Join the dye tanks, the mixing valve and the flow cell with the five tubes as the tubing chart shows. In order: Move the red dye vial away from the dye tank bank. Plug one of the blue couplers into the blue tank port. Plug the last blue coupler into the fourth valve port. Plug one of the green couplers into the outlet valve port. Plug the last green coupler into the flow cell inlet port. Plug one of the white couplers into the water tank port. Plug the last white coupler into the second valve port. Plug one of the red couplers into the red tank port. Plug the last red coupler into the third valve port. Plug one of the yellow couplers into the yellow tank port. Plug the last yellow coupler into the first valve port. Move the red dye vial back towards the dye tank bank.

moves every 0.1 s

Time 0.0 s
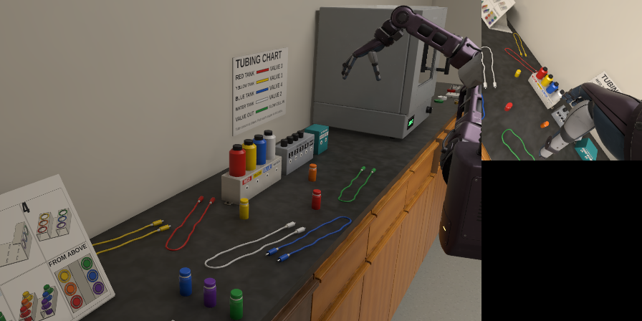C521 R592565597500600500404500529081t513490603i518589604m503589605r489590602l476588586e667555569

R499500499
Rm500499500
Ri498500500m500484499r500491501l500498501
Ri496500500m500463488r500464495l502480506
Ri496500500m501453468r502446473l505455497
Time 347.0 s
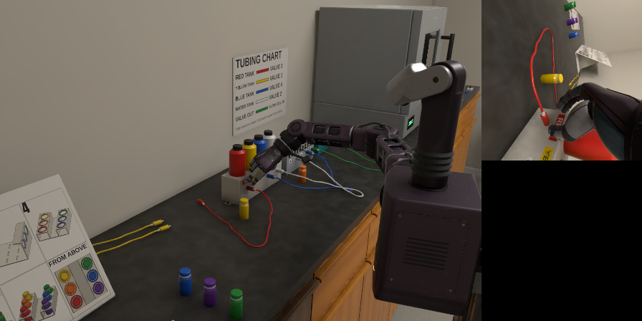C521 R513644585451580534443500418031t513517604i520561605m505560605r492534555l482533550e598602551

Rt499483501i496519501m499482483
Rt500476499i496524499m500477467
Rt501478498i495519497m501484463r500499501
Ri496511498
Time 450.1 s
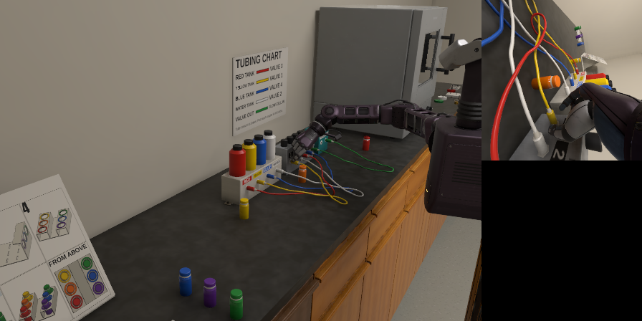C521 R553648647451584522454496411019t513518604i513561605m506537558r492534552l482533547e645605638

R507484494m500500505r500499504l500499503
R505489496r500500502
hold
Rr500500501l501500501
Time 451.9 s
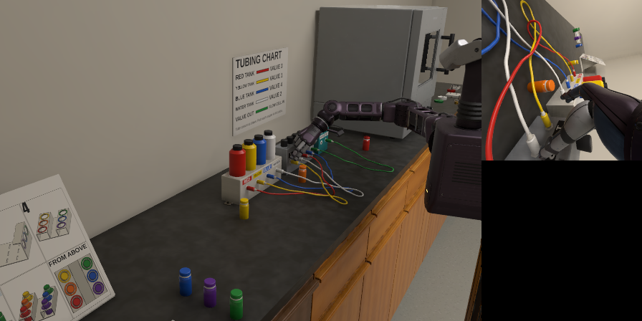C521 R555645646451584522454496411081t512489603i520586605m505589605r492534556l482533550e647604638

R500500498500501500500
R500501498500502501500t500511501i500491500m500489500
Rt501505500i500491499m500488500
R500501499501502501500t500513499i500489500m500488500
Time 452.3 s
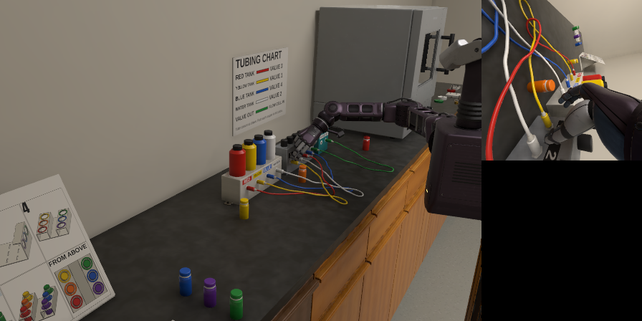C521 R555645646451584523452496412054t513506606i520572605m505572605r492534556l482533550e648604638

R500502498501502501500t500501498i500489500m500488500
R500503498501503502500t500506499i500488500m500488500
R500502498501503502500t500509500i500495500m500495500
R500502499501503502500t500510500i500495500m500495500
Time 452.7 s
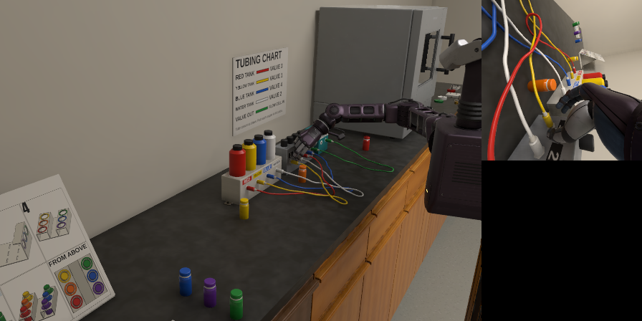C521 R555646646450583526449496414033t512515605i520560605m505560606r492534556l482533550e649604638

R499502499501503502500t500501500
R499502498501503502500t501505499i499494499m500493499r500500499l500500499
R499502498501503502500t500505499i500497499m500498499l499500500
R500502498501503501500t501513498i499495499m500496499r500500498l500500499
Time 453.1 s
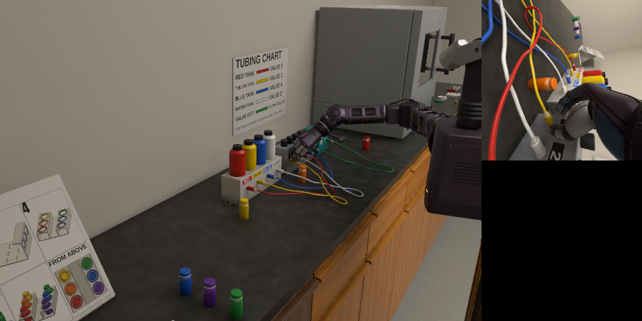C521 R554647646449581529446496416022t513521604i520555605m505556605r492534555l482533550e651605638

R500502498501503501500t500503500i500501500m501500500r500500501l500500501
R500501499501502501500t500498501i500503501m500502501
R500501499501501501500
R500502499
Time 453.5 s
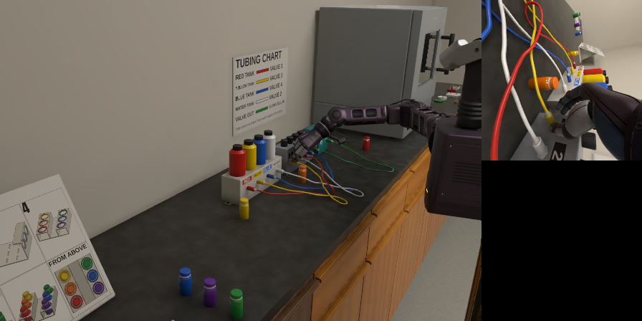C521 R554648646449580531444496417023t513522605i520558605m505557605r492534556l482533550e652605638

R499505499501501500500m500501500
R498507500
R498507500
R498506500
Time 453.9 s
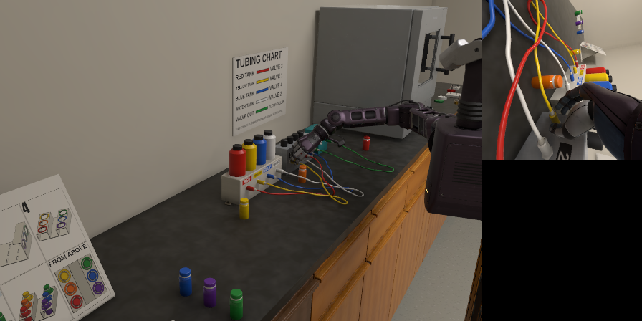C521 R554651647449580532443497418024t513521605i520558606m505558605r492534556l482533550e651605638

R499506499
R499504499e499499500
R499502499e499498500
R499500499e499498500
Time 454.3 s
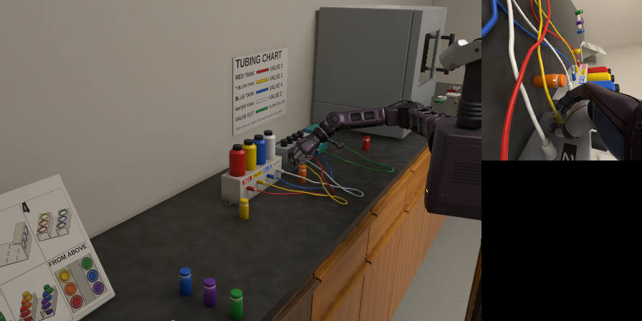C521 R553653647449580532443497418024t513521605i520558606m505558605r492534556l482533550e650605638

hold
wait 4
R501499498
hold
hold
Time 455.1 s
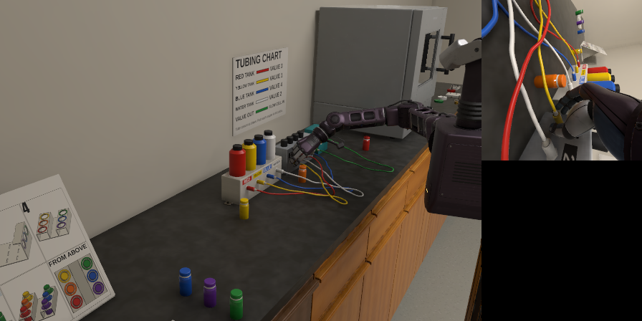C521 R553653647449580532443497418024t513521605i520558606m505558605r492534556l482533550e650605638

hold
Rt500506500i500494500m500495500
hold
R500500499t500506500i500494500m500495500
Rt500506500i500494500m500495500
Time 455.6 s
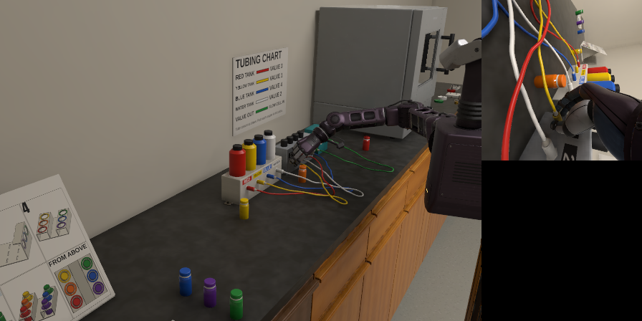C521 R553653647449580532443497418014t513526605i520552606m505553605r492534556l482533550e650605638

Rt500506500i500494500m500495500
Rt500502500m500495500
Rt500506498i499496499m500498499l500500499
Rt501513495i499494497m500496497r500500498l500500498
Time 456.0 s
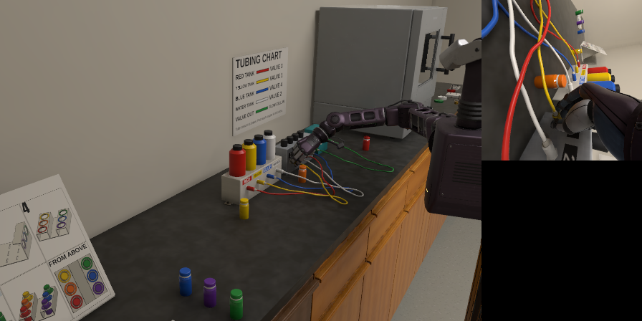C521 R553653647449580532443497418010t513527606i520549606m505550606r492534556l482533550e650605638

Rt502520492i498491496m500493496l501500498
Rt502520492i498490496m500492496r500500497l501500498
Rm499491496l501500498
Rr500500498
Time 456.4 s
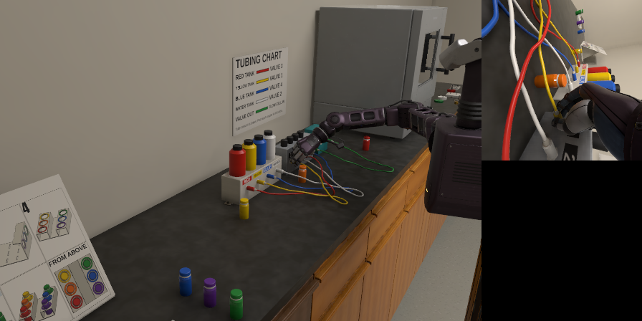C521 R553653647449580532443497418007t513530604i520549606m506550605r492534553l483533548e650605638

R500499499r500500498l500500498
Rr500500498l500500498
hold
Rr500500498l500500498
hold
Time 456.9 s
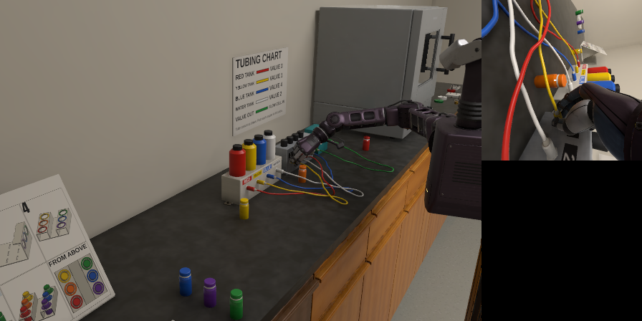C521 R553653647449580532443497418007t513530604i520549606m505550605r492534550l482533545e650605638

hold
R499499500t503528486i497484493m500487493r500501498l500501499
R497500501t504534481i496480491m499483491
R496501502t504535480i496480490
R495502503r499501499l500501499
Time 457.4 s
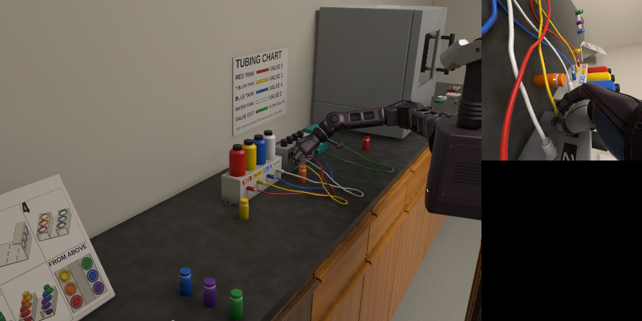C521 R553653647449580532443497418006t514530604i522548605m509549604r492534548l482534544e649605638

R494502504i494483491
R492502504
R491502505
R490503505
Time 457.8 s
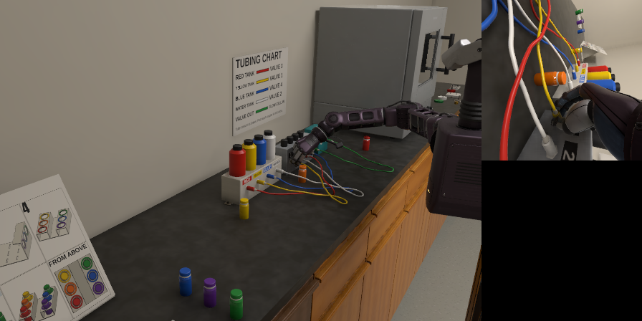C521 R552653648449580532443497418006t514530605i524546605m509550604r491535547l482535543e648606638

R491503504t504536479i492485493m495483491r500501499
R493502503
hold
R494503504
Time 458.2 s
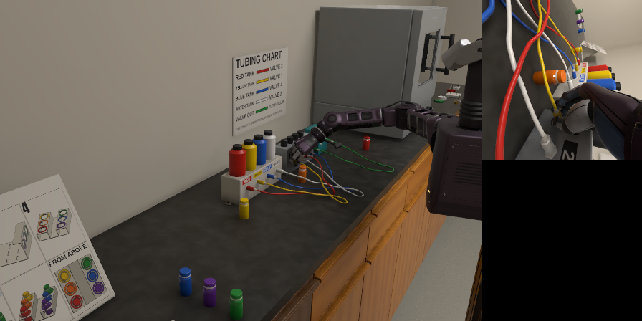C521 R551653648449580532443497418005t515531604i525546605m507550604r491536547l482535543e647606638

hold
R495502504i492484492
hold
hold
R496500502t504534480i497481491
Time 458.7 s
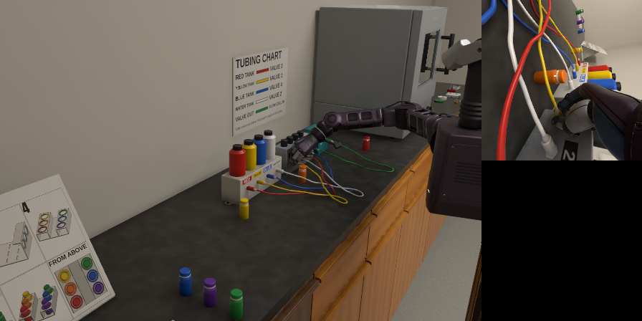C521 R552653648449580532444497418006t515531604i519548605m507550604r491536547l482535543e647606638

R498499500
R501498498
R502497497
R503497497
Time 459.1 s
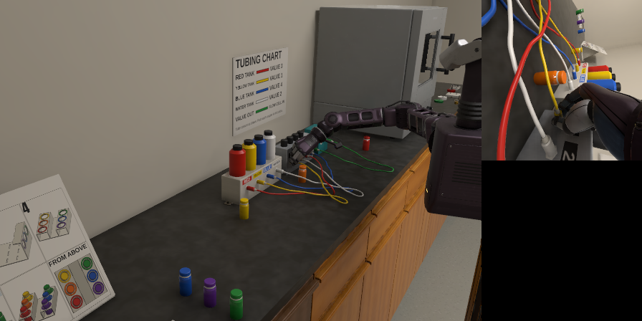C521 R552653648449580532443497418006t514531604i517549605m507550604r491536547l482535543e648606638

R503498497
R503498497
hold
hold
Rt502526488i500485494m498488495
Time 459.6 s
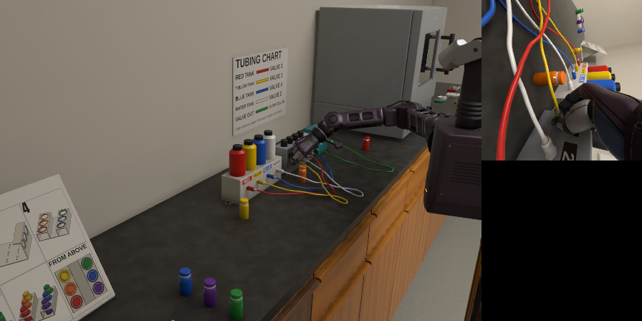C521 R552653648449580532443497418006t514531604i517549605m506550604r491536547l482535543e649606638

R502498498t500508498i500496499m499496499
Rt500499500i499501500m500501500
Rt500497500i498504500m501503500
Rt500494499i499505499m501505499
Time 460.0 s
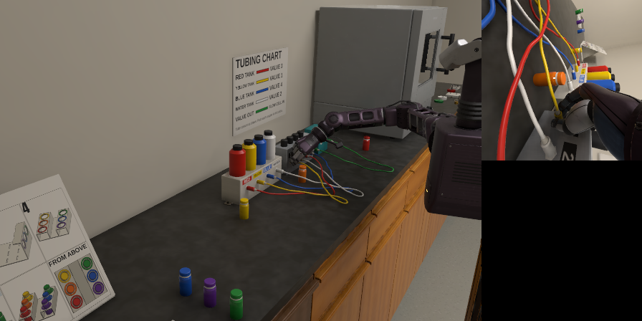C521 R552653648449580532443497418012t514528605i517552606m506552605r491536547l482535543e649606638

R502498498t500488499i500512499m500512500r500500501l501498502
R503490497t499489500i502511500m500510501r500498505l500499504
R505482496t499494500i501506500m499505501r500499504
R506477495i502501500r500498504l500500502
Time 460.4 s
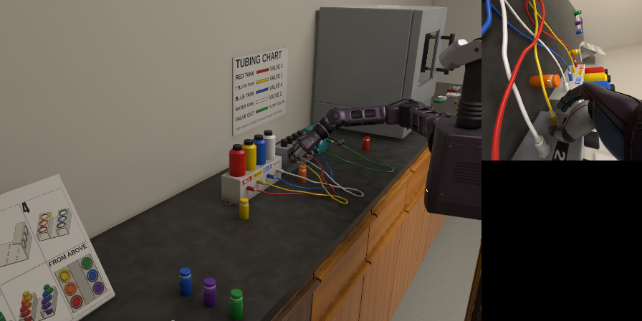C521 R554648647449580532443497418032t513518604i519562605m506562605r492535551l482533546e651605638

R506479495i501499500m499498500r500499504l500500503
R504486496r500499504
Rr500501503
Rr500500501l501500501
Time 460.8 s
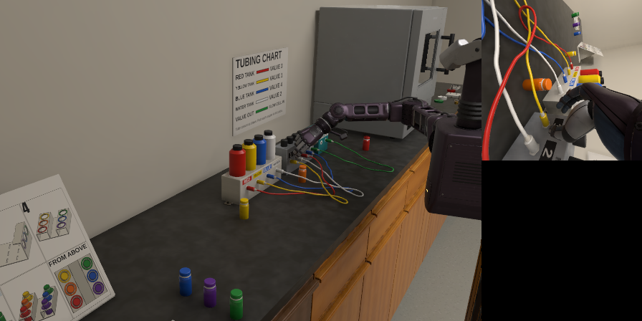C521 R555644646449580532443497418030t513518604i520561605m505560605r492534555l482533549e653603638

Rr500500501
R500500498
R502500497499501499500t500492500i500508500m500508500l500500501e502504500
R505499495498504498500
R508498493498506497500m500507500
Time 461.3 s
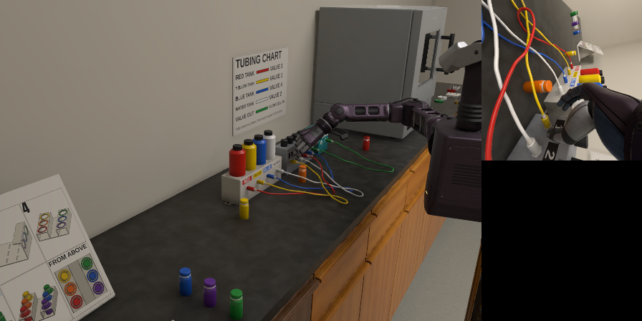C521 R556644645452581532440496420043t513512604i520568605m505567605r492534556l482533550e653604638

R511497491497508496500
R511498490497508496500
R509498492497507496500
R506498495498505497500
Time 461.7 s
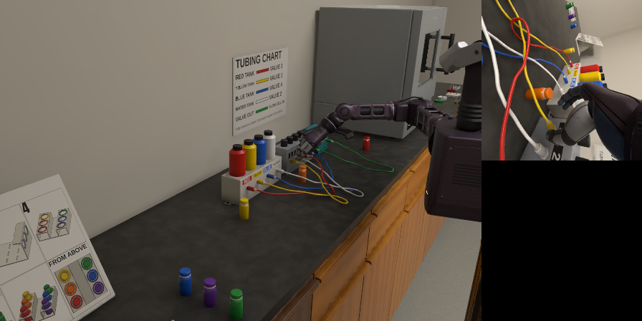C521 R560643642459585534432497426046t513510604i520569605m505569605r492534556l482533550e657603638

hold
hold
hold
B500497495
B498487482
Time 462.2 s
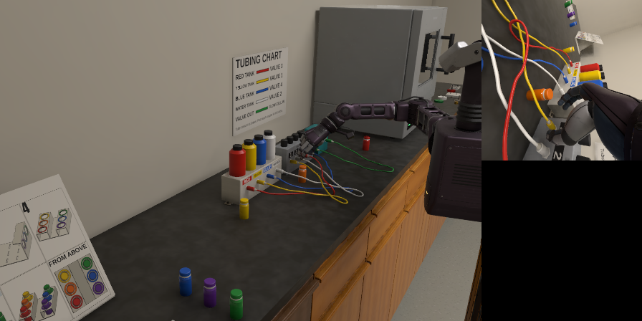C521 R561643642460585534431497427046t513510604i520569605m505569605r492534556l482533550e658603638

B496474464
B493462449
B492456440
B492455438
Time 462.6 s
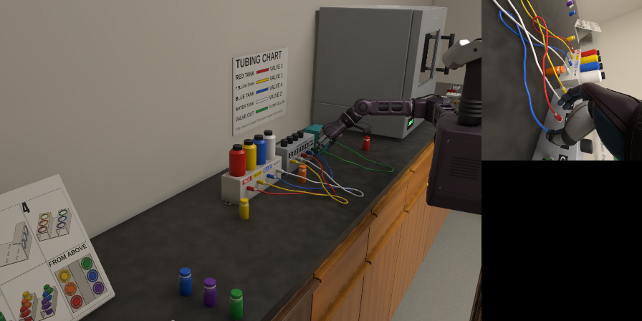C521 R586643666465585539422497437046t513510604i520569605m505569605r492534556l482533550e682603648

B493460444
B495470458
B497484478
hold
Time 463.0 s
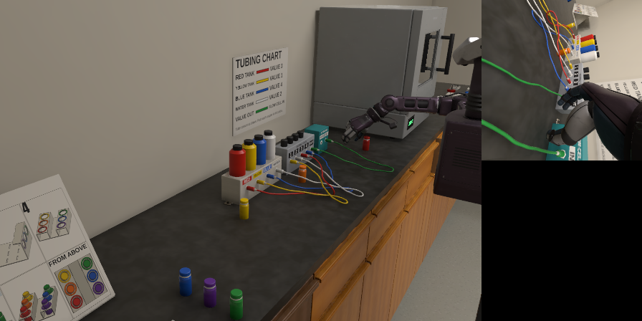C521 R613643685470585543415496447046t513510604i520569605m505569605r492534556l482533550e705603655

hold
R498500498
hold
hold
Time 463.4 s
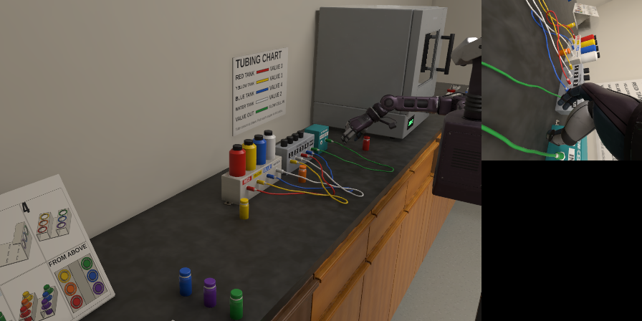C521 R612643684470585543415497447046t513510604i520569605m505569605r492534556l482533550e704603655

hold
hold
R500499499500501500500
R503499503498504499500
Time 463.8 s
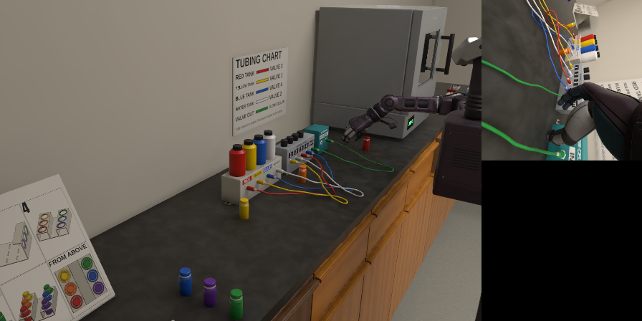C521 R612643684470585543415497447046t513510604i520569605m505569605r492534556l482533550e705603655

R508498509496507497500
R512496514494511496500
R515495518492515495500
R517496521490517495500
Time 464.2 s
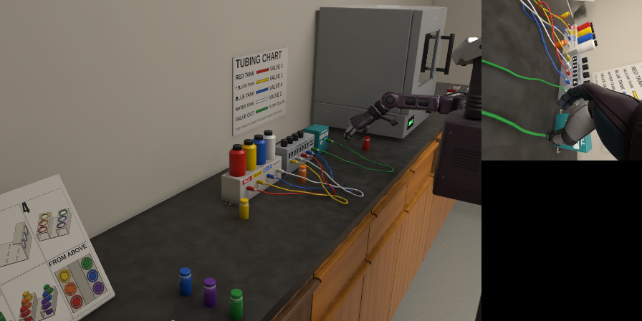C521 R617642689480590539408497460046t513510604i520569605m505569605r492534556l482533550e705602655

R517496521490517496500
R518496522490517496500
R518495522490517497500
R518495522489517497500
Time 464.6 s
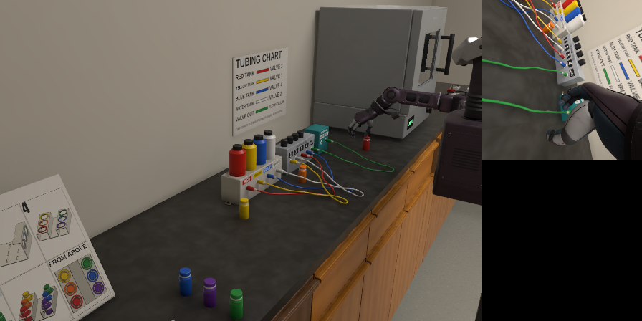C521 R624641698492595529402497482046t513510604i520569605m505569605r492534556l482533550e705602655

R517495521489517498500
R517496521489517499500
R518496521489518499500
R519496521490517500500
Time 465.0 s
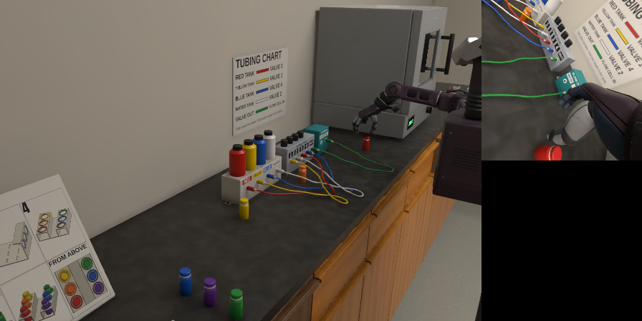C521 R631640705498599517400498503046t513510604i520569605m505569605r492534556l482533550e703601655

R519496522490517500500
R518497521490517501500
R518498521489518502500
R517502519490517503500
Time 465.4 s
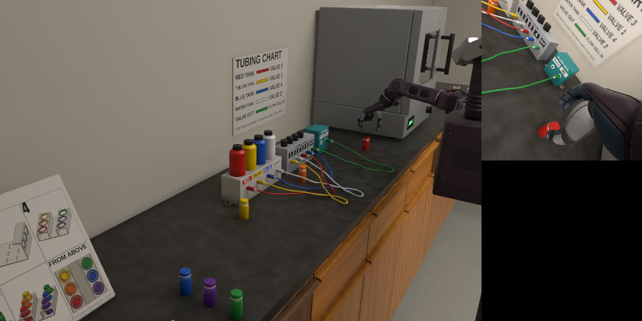C521 R639639714499600500404499529046t513510604i520569605m505569605r492534556l482533550e701601656

R517507518490517503500
R516511516491517503500
R515514514491516504500
R511513510493512504500
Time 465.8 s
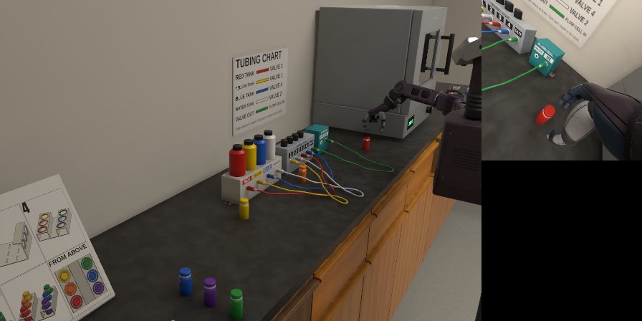C521 R645643721492599488413500550046t513510604i520569605m505569605r492534556l482533550e699602657

R508510506495509503500
R504505503498505501500
hold
hold
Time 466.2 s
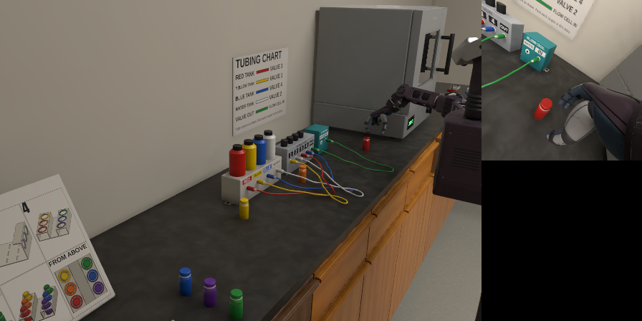C521 R647646723489598484418500557046t513510604i520569605m505569605r492534556l482533550e698603657

hold
R487501494
R476504491
R474512490e493500503
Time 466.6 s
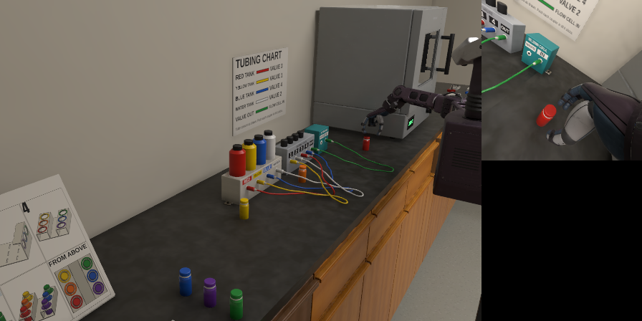C521 R643647721489598484418500557046t513510604i520569605m505569605r492534556l482533550e697604657

R481519492
R491522496
R498522498
R500514499
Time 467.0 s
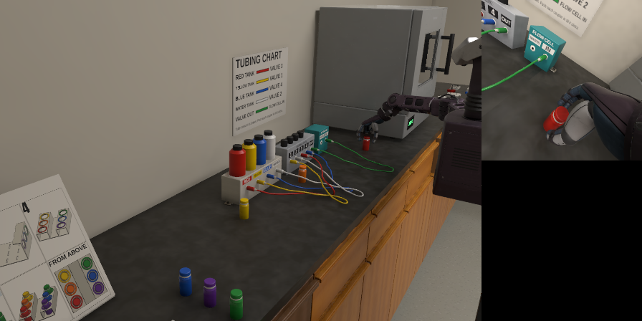C521 R638655720489598484418500557046t513510604i520569605m505569605r492534556l482533550e695605657

R500505498
hold
hold
hold
Rt500506500i500495500m500495500
